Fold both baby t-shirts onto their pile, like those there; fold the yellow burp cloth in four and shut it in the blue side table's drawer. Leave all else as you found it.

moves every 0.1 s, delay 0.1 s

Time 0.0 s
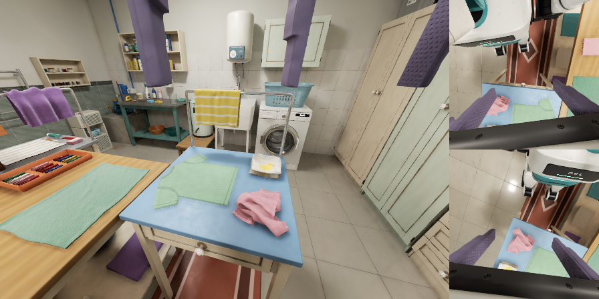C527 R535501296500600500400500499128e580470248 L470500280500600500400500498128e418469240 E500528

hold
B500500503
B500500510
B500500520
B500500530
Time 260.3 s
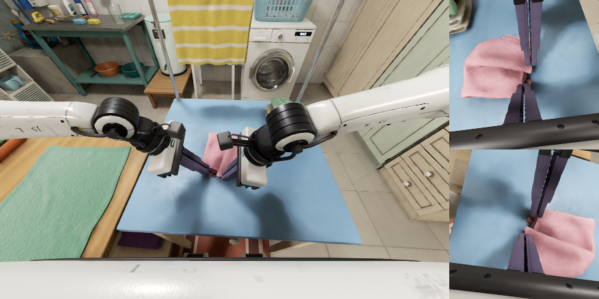C551 R500600305463592515506486599002e597519295 L485600311549586511499513401005e382527279 E500552

R507487505499500499500 L499487504500500503500
R508488507 L500489504500500503500
R510490507499500499500 L500490504499500503500
R511490508 L500490505499500503500
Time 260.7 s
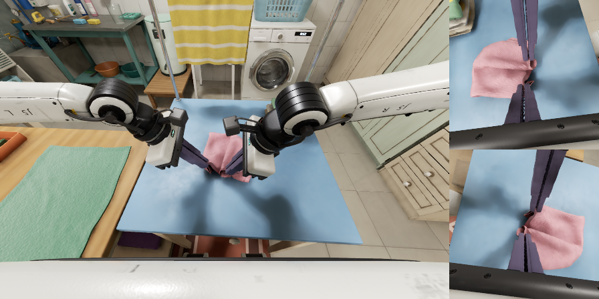C551 R504595308464592514506487599002e601517292 L485595313545589511499513401004e384522280 E500552

R510490508499500499500 L500490505499500503500
R510490508e507495494 L500490504499500503500
R511490508e507494493 L501490504500500503500
R511491507499500499500 L501490505500500503500
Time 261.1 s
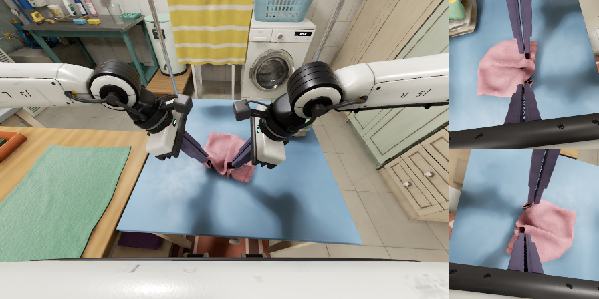C551 R508590311465593513506488599002e604515289 L485590315541591510498511401004e387519282 E500552

R511491507 L500490505499500503500
R511490508499500499500 L500490505499500503500
R511490508 L500490505500500503500
R510491507499500499500 L500491504500500503500
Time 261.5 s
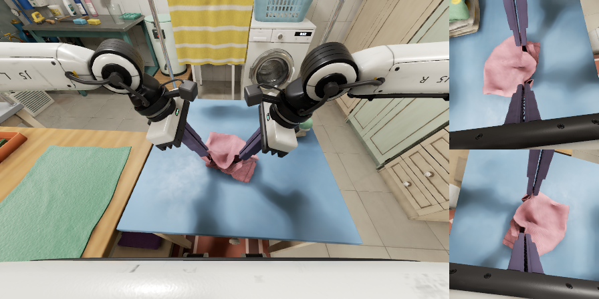C551 R513586315466593512506489599002e608514287 L485586317537593509498511401004e390516284 E500552

R506494504 L500494503
hold
hold
hold
hold
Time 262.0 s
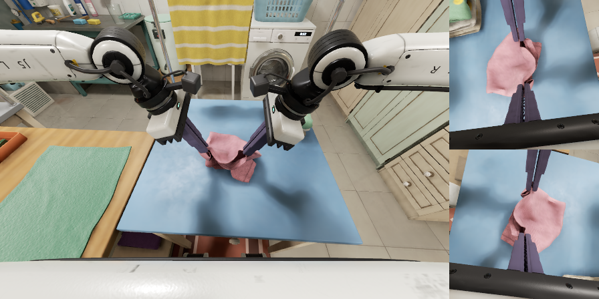C551 R515584316467594511506490599002e609513285 L485583318535593509498511401004e391514285 E500552

hold
R503494505500500499500 L500494505
R506488511501500497500 L500488510500499501500
R507486513501500497500 L500486513501499501500
R507486512501500497500 L500487513502500501500
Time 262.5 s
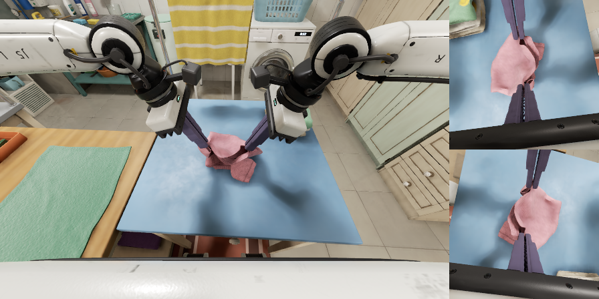C551 R517580319469594512505489599002e608512285 L485580321534594510498511401004e392513285 E500552

R507486513501500496500 L500486513502500501500
R507487513501501496500 L500486513
R507488514501501496500 L500487514501500501500
R507488516501500497500 L499488516501500502500
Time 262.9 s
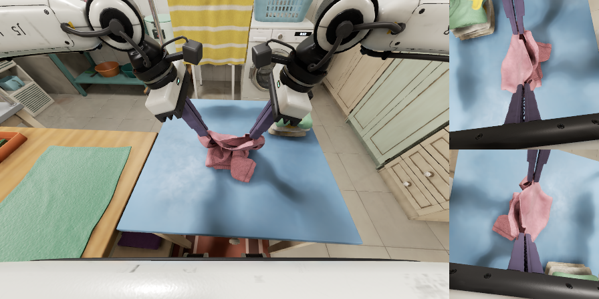C551 R520574325474596514505487599002e607509286 L485574327533594512498513401004e394511286 E500552

R506489517502500497500 L500489517502499501500e508493503
R505491518502500497500 L501491518502499500500e506494502
R505491520502501497500 L500491520503500500500
R505492522503501497500 L500492522503500500500
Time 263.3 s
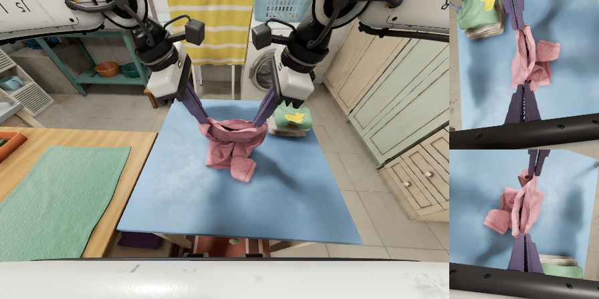C551 R523570333479596516505485599002e604507287 L485569335531594514499515401004e398508288 E500552

R505493522503500497500e491493503 L500493522
R505494522502500497500 L501494522502499500500
R504495522502501497500 L501495522503499500500
R504497521503501497500 L500497522503500500500
